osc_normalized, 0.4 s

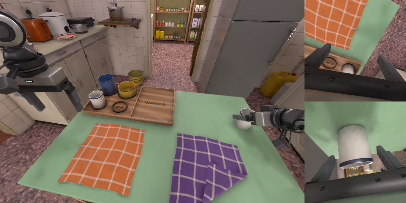R 537 -342 55, 69 20 -70, -28 96 0, 96. L 330 339 198, -1 0 -100, -15 99 0, 110. Base. Camera 123 14 451, 74 13 -67, 17 -99 0

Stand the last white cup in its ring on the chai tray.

[0.001, 0.002, -0.063, 0.000, 0.000, 0.000, -0.75, 0.000, 0.000, 0.000, 0.000, 0.000, 0.000, -1.00, 0.000, 0.000, 0.000]
